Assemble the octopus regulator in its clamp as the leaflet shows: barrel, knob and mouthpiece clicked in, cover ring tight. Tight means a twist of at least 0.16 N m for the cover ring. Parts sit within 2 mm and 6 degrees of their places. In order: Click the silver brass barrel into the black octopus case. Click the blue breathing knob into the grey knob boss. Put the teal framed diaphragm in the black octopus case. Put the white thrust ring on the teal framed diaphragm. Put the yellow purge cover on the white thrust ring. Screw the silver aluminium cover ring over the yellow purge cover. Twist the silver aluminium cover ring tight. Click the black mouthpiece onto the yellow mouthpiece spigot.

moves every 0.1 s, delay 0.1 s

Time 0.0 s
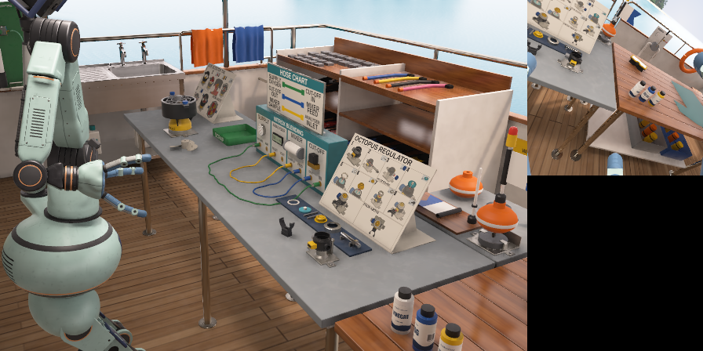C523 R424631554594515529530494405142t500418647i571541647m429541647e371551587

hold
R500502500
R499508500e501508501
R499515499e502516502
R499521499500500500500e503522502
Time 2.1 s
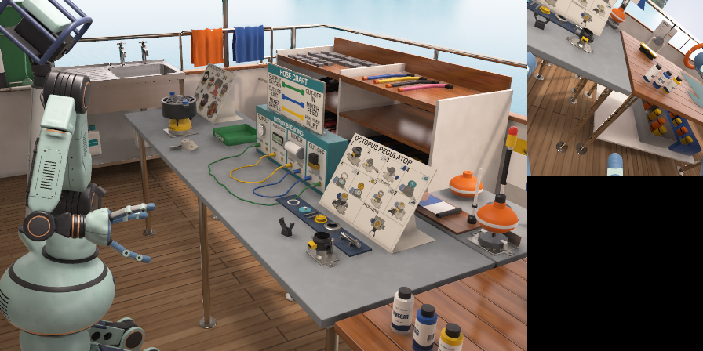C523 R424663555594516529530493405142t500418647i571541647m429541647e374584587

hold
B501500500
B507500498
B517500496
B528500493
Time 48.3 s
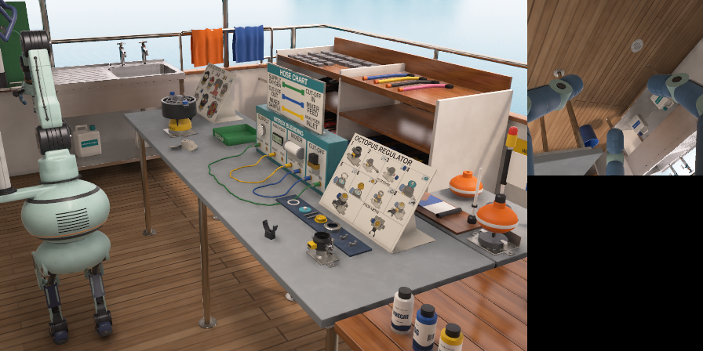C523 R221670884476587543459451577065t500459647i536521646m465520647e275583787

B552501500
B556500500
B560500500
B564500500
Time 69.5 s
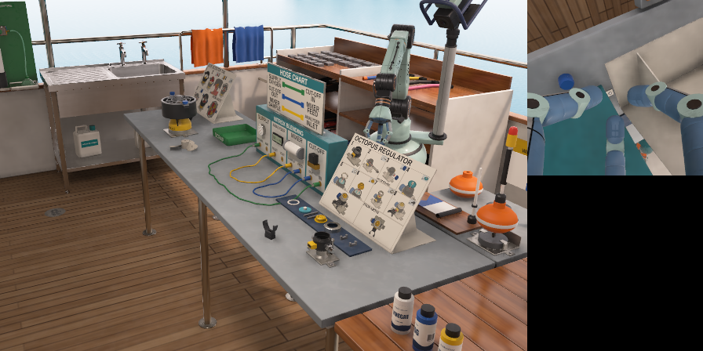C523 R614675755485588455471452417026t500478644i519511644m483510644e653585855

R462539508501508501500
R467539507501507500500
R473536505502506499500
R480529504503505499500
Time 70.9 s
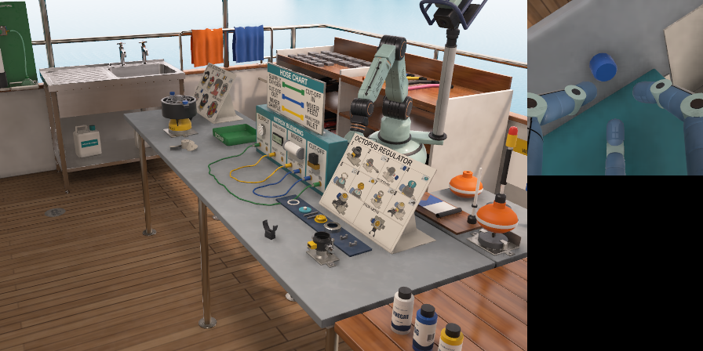C523 R588703759478590463455457422038t500473647i523514646m477514647e640595840

R501500501
hold
R500500500
hold
R499503499501500499500
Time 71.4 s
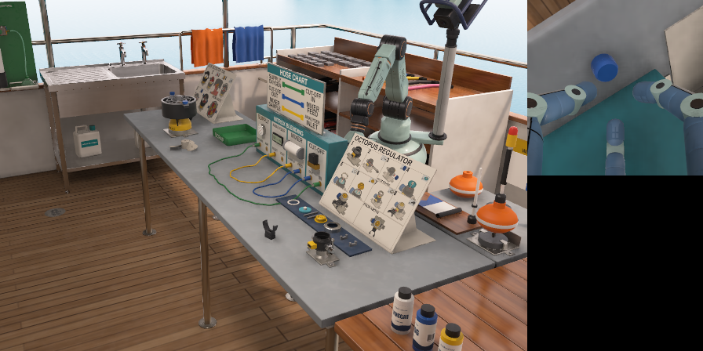C523 R588703760478590463455457422038t500473647i523514646m477514647e640595841

R499507498503500498500
R499513495506500496500
R498519492509500495500
R497523492509500495500
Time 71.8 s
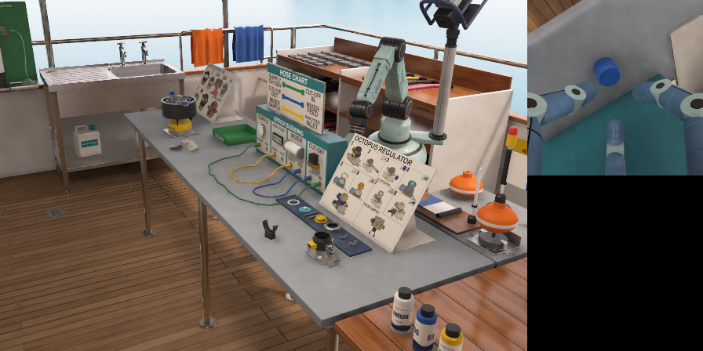C523 R588706759481593467454462420038t500473647i523514646m477514647e638597838

R498523494506500496500
R499519497503500497500
R500513499
R500508500
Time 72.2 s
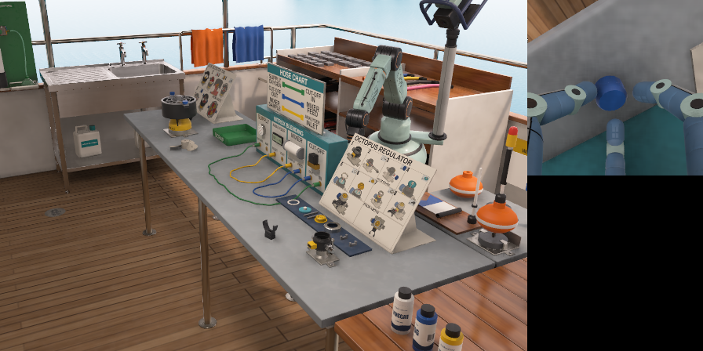C523 R587715756487596476452473417038t500473647i523514646m477514647e634605830

R500504500
R500503500
Rt500504501i497498501m504497500
hold
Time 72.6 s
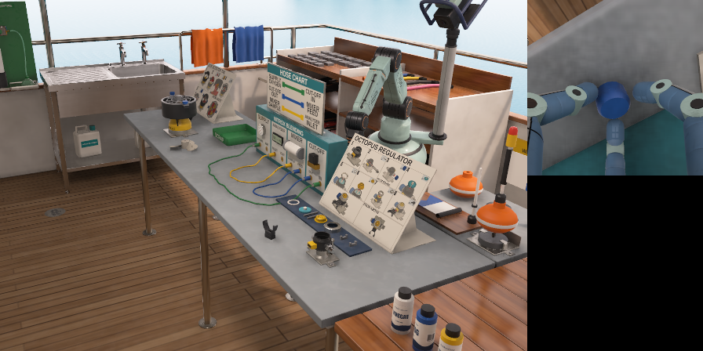C523 R587717756488597477452474416037t500474646i523514646m477514647e633606829

Rt500504500i496498500m505497500
Rt500505500i495497500m505497500
Rt500502501i495497500m501500500
Rt500505498i492496496m508496496
Rt500510495i485491492m515491492
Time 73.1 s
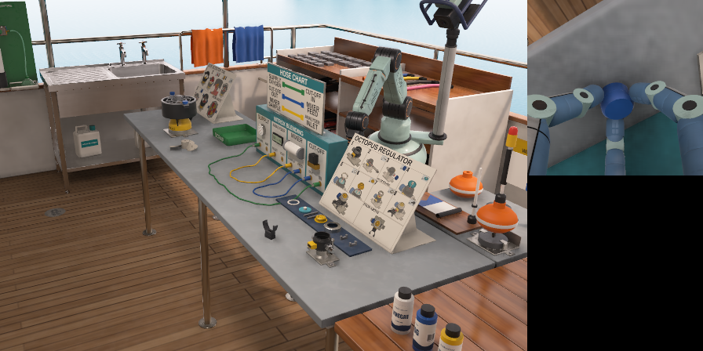C523 R587717756488596477452474416028t500480647i520512648m481511647e633606829

Rt500515492i479488487m522487487
Rm520488488
Rm520489489
hold
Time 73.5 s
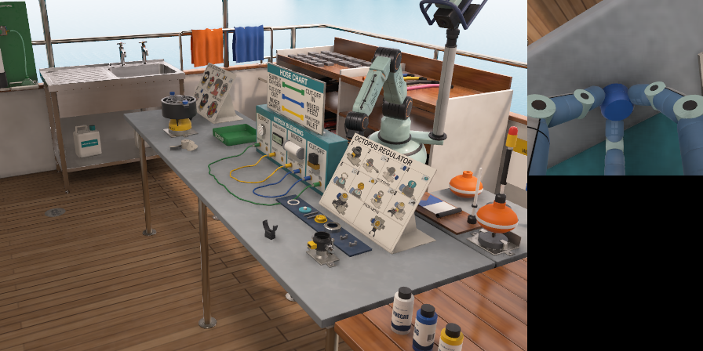C523 R587718756488596477452474416025t500481646i519511646m482510646e633606829

hold
R500499500
R500497500
R500493500
R501488500499500501500
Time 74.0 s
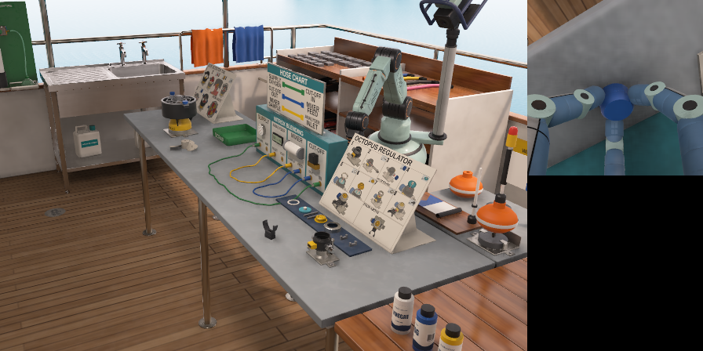C523 R587717756488596477452474416025t500481646i519511646m482510646e633605829

R504481500496499503500
R509475500493498504500
R514471499491497505500
R518469498491496505500
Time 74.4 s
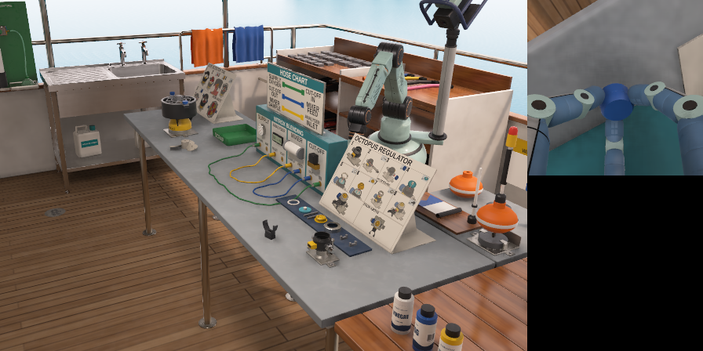C523 R589709756484594471454467418025t500481646i519511646m482510646e637600834

R524466497491495505500
R528466497493494504500
R531467496496494502500i481488489m521491489
R532469496499494500500
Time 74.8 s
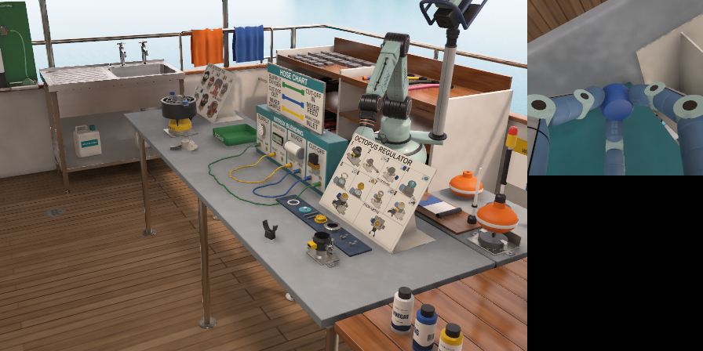C523 R599695755480589458463453420025t500481646i519511646m482510646e646591844

R533470495500494499500
R534471495500494499500
R534472495500494499500
R532474495500495499500
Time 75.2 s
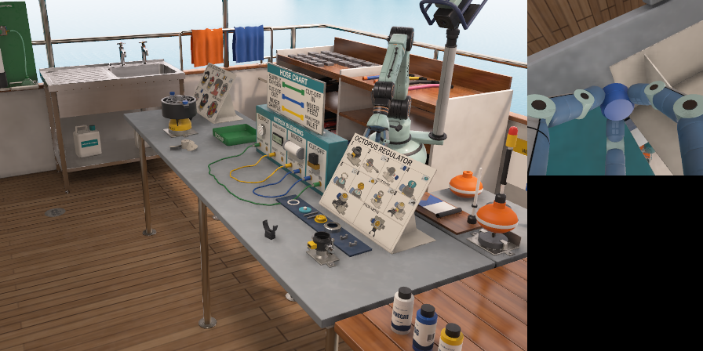C523 R613681753484588455470452417025t500481646i519510646m482510646e652586852

R527479496499496500500
R522483497499496500500
R516488498i480490489m519490489
R509492498499498500500
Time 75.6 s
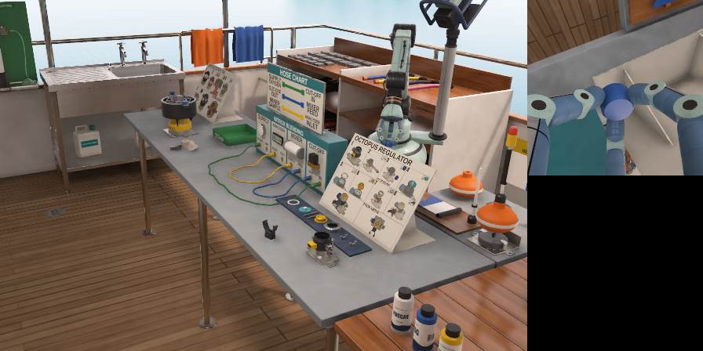C523 R625673752487588454475452416025t500481646i519510646m482510646e656584858

R504496499
hold
hold
hold
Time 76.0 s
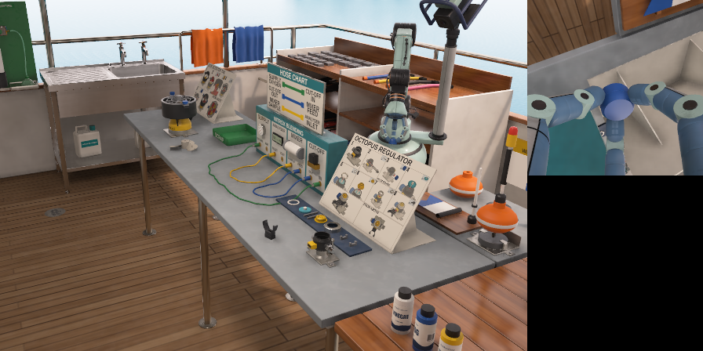C523 R628670751488587452477451416025t500481646i519511646m482510646e656583859

B497499503
B491497510
B482493521
B473489533
B464485543
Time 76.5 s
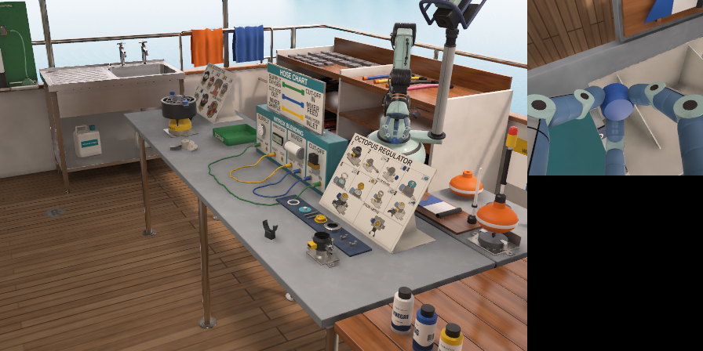C523 R632670754489587452480451415025t500481646i519511646m482510646e656584863

B457482552
B451479560
B447477566
B443475571
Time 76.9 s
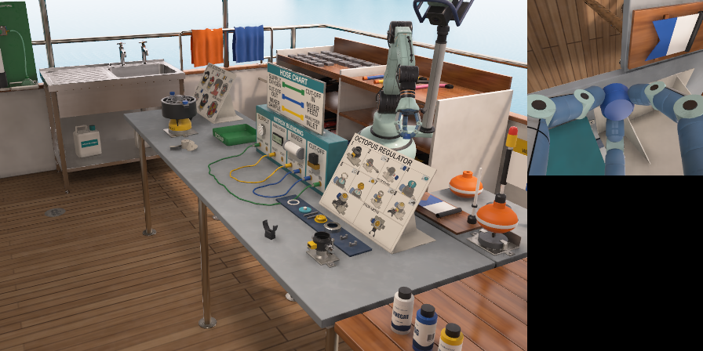C523 R648670770496587451493451413025t500481646i519511646m482510646e656584882

B440473574
B438472576
R499500501500500499500 B439472576
R500501499 B440473575
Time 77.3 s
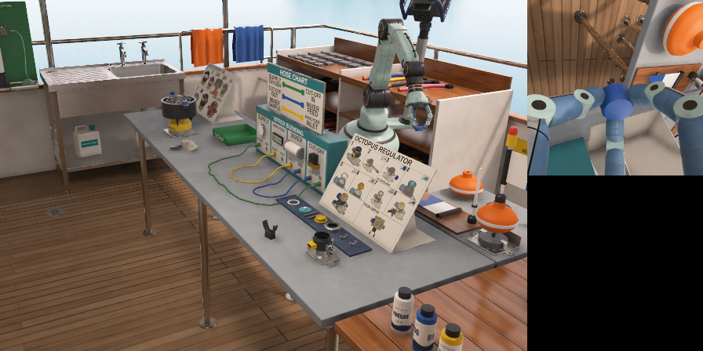C523 R667669798507587451513451414025t500481646i519511646m482510646e650584908

B443475570
B447477565
B453480558
B459483551
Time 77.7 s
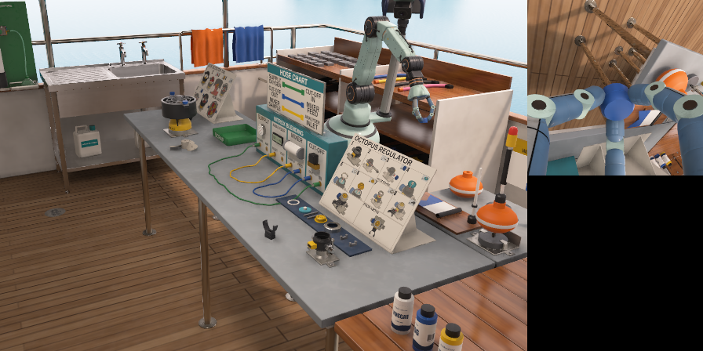C523 R679669829518587454531451418025t500481646i519511646m482510646e639584932

B466486542
B474489532
B483493520
B492497509
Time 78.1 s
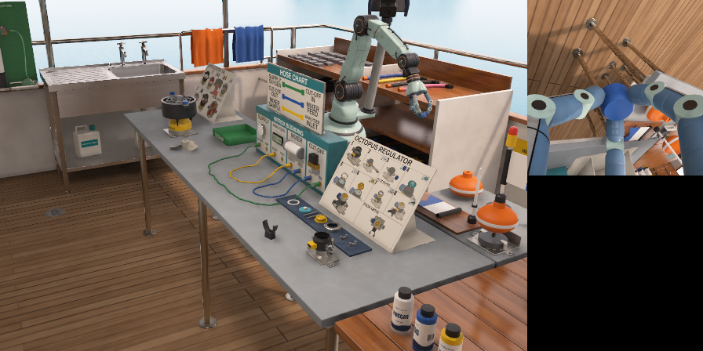C523 R683669848524587457541451423025t500481646i519511646m482510646e629584945

B496500502
B491502500
B482502500
B473502500
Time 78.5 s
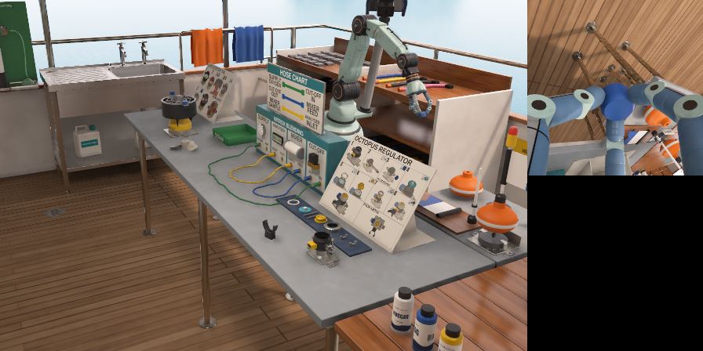C523 R684670851525587458542451424025t500481646i519511646m482510646e628584948

B466503500
B459504500
Ri479490489m519490490 B453504500
B447505500
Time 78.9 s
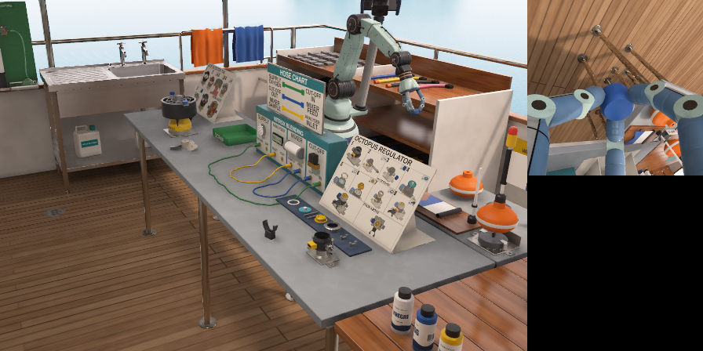C523 R678670864525587458542451424025t500481646i519511646m482510646e622584961

B442505500
B438506500
B435506499
B432507499
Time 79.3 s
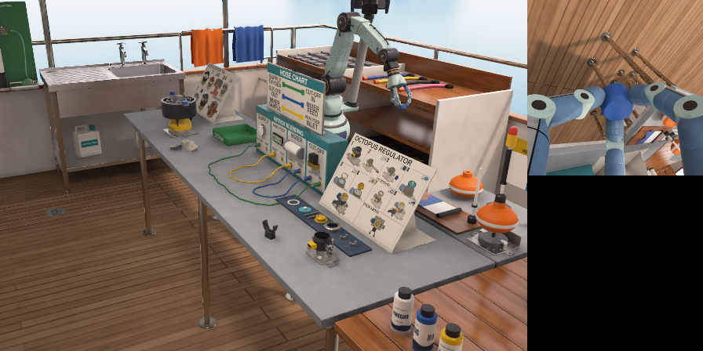C523 R668670888525587458542451424025t500481646i519511646m482510646e612584984

B430507500
B429507500
B431506500
B432506500
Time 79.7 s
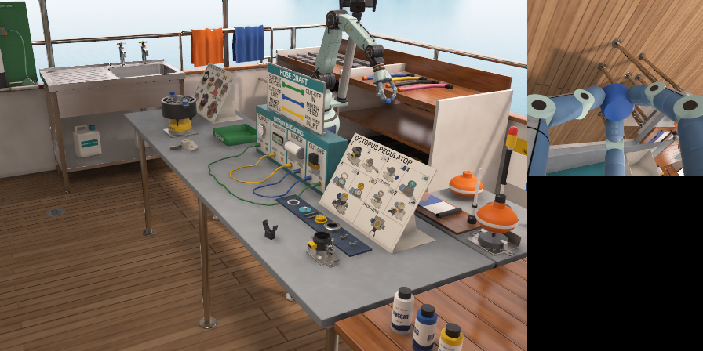C523 R655670916525587458542451424025t500481646i519511646m482510646e600584999

B434506500
B436506500
Ri480489489m520491490 B441506500
B446505499
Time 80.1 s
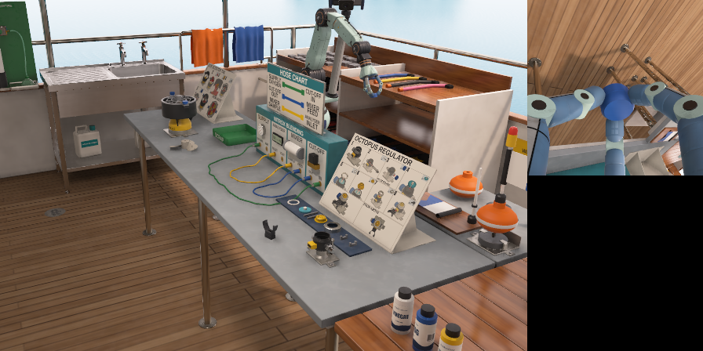C523 R644669943525587458542451424025t500481646i519511646m482510646e589584999

B452504499
B458504500
B465504500
B472503500
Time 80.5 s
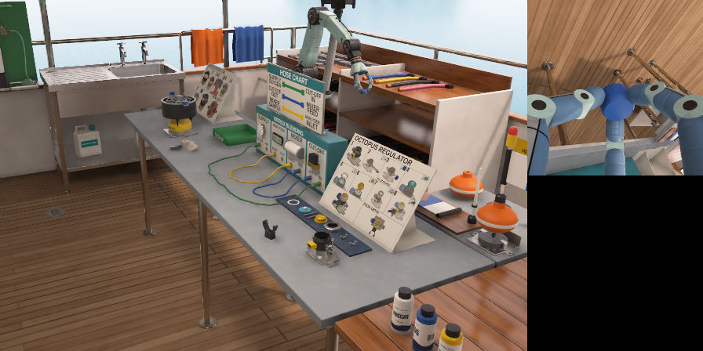C523 R635670963525587458542451424025t500481646i519511646m482510646e580584999

B480502500
B487501500
B494500501
B494500506
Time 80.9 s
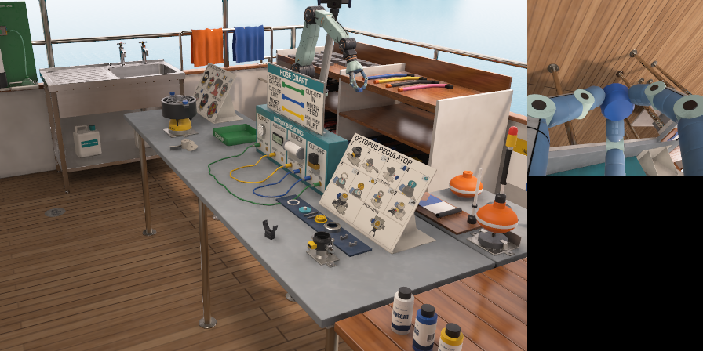C523 R631670972525587458542451424025t500481646i519511646m482510646e576584999

B486501515
B475501525
B465501534
B456501543
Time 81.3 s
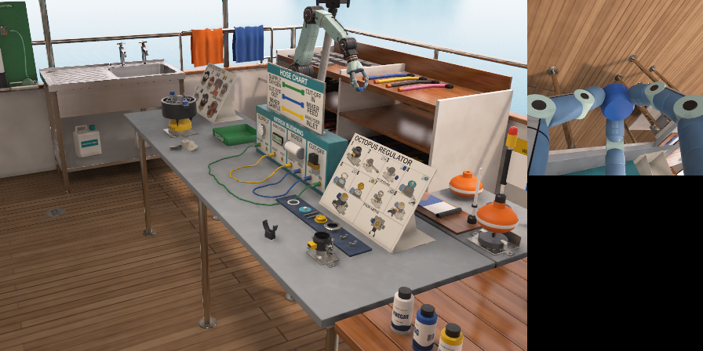C523 R634670979526587459545451425025t500481646i519511646m482510646e575584999

B449501550
B443501556
B438500562
B435500566
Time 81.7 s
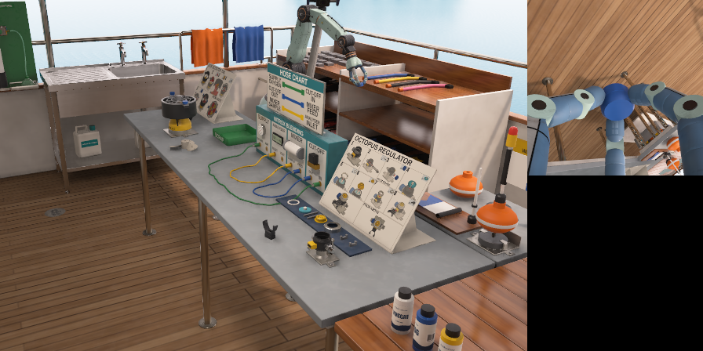C523 R639670999532587463556451433025t500481646i519511646m482510646e566584999

B433500567
B432500568
B434500566
B436500564
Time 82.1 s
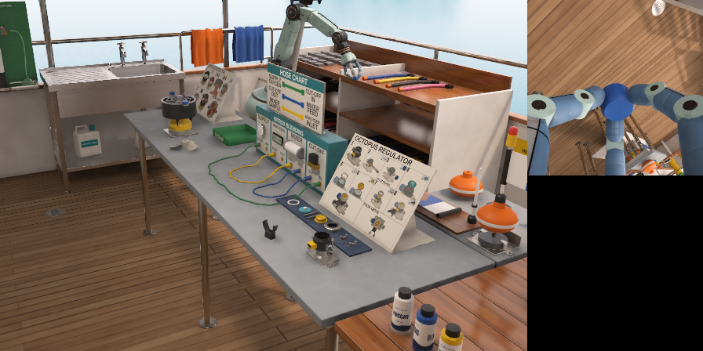C523 R637670999539587470568451446025t500481646i519511646m482510646e549584999

B440500560
B446501555
B452501548
B460501540
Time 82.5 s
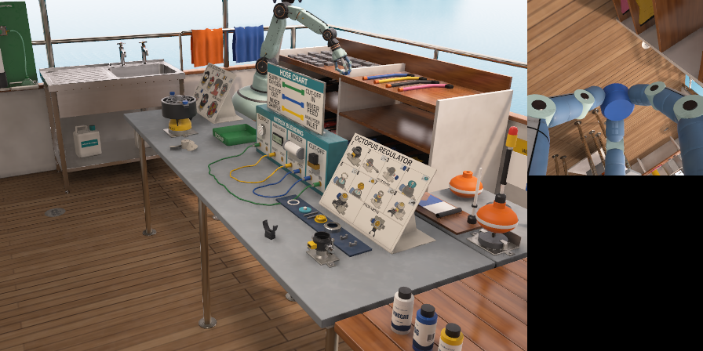C523 R630670999543587477576451458025t500481646i519511646m482510646e530584999

B469501531
B478501522
B488500512
hold
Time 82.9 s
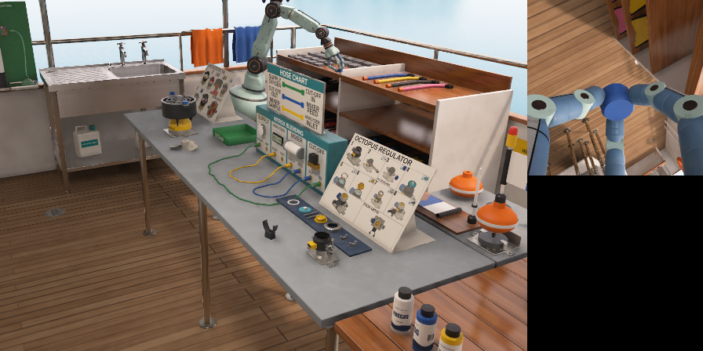C523 R622669999546587482581451467025t500481646i519511646m482510646e518584999

hold
hold
hold
hold
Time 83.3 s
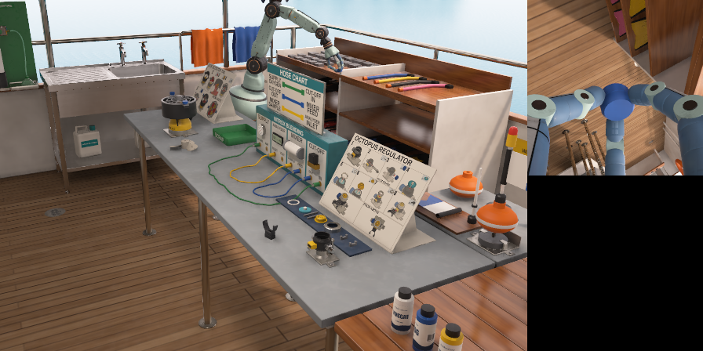C523 R622670999546587483581451468025t500481646i519511646m482510646e518584999

hold
Rm520492490
hold
hold
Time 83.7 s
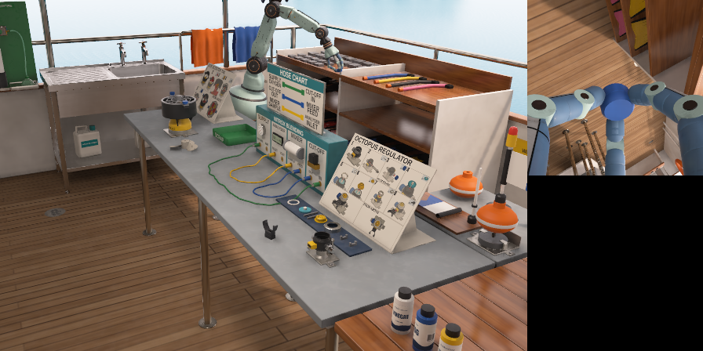C523 R622670999546587483581451468025t500481646i519511646m482511646e518584999

B498499500
B493497500
B484494500
B474490500
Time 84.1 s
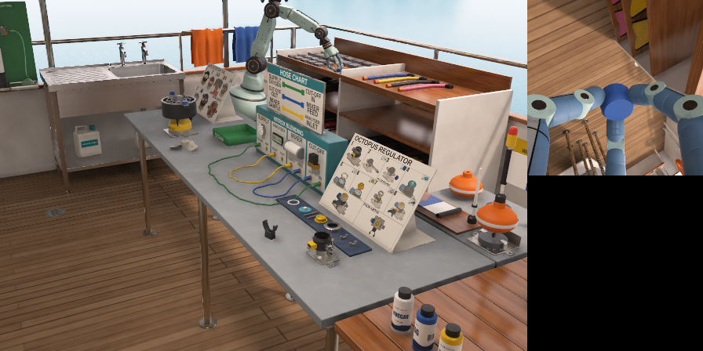C523 R620670999546587483581451468025t500481646i519511646m482511646e516584999

B465487501
B458484501
B452481501
B446479501
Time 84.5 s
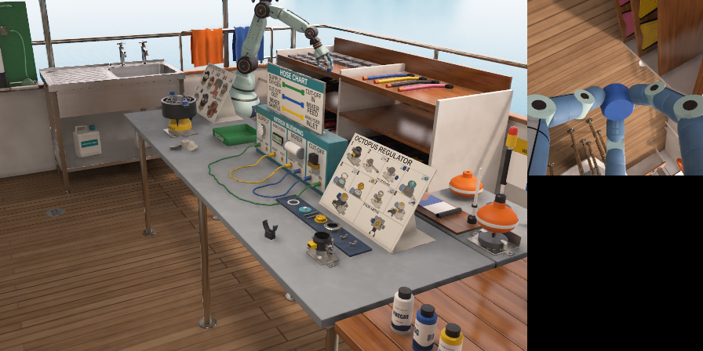C523 R603670999546587483581451468025t500481646i519511646m482511646e501584999

B442478501
B439476501
B438476501
B437476501
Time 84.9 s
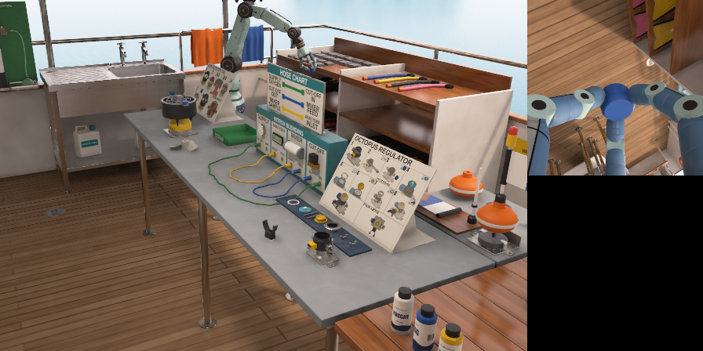C523 R575670999546587483581451468025t500481646i519511646m482511646e474584999

B438476501
B439476501
B442478501
B447480500
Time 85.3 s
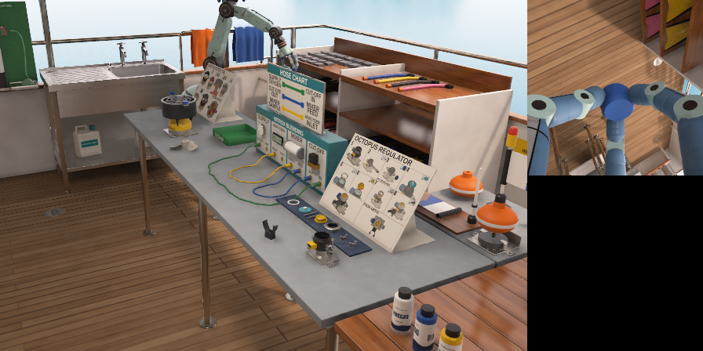C523 R546670999546587483581451468025t500481646i519511646m482511646e445584999

B454482500
B461484501
B469488501
B476491500
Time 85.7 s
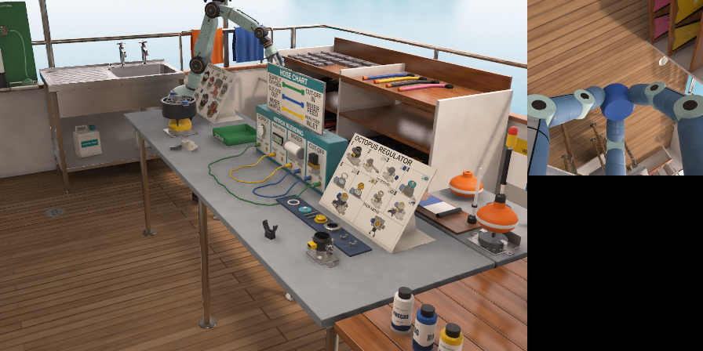C523 R525670999546587483581451468025t500481646i519511646m482511646e423584999

B485495500
Ri479490489m520491490 B494498501
B496499504
B491497509
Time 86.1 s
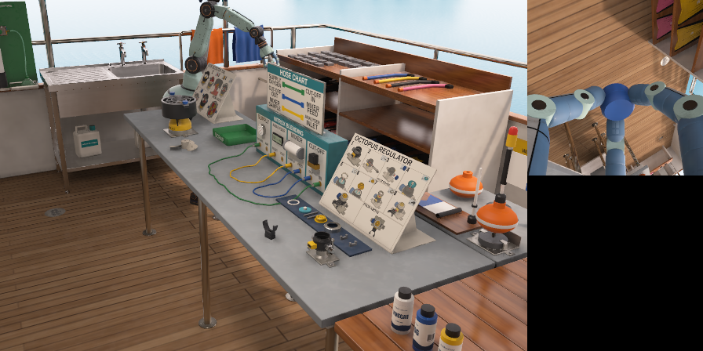C523 R519670999546587483581451469025t500481646i519511646m482511646e415584999

B483495516
B475492524
B468490531
B462488537
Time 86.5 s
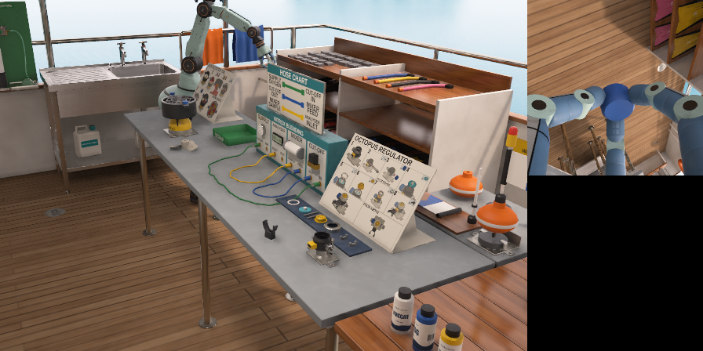C523 R514670999547587486583451473025t500481646i519511646m482511646e409584999

B456487543
B451485548
B447483553
B443481557
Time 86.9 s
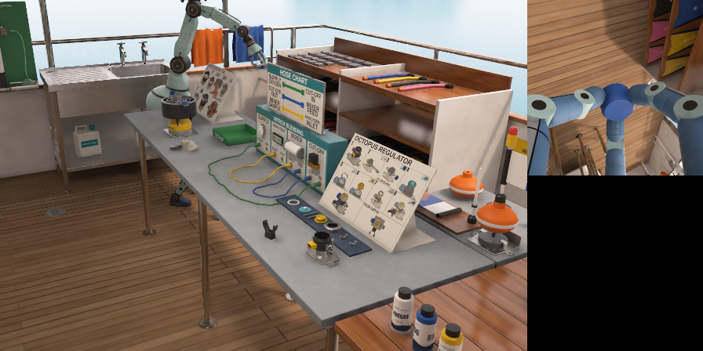C523 R497670999548587492586451485025t500481646i519511646m482511646e390584999

B439479560
B436478563
B435478566
B434478567
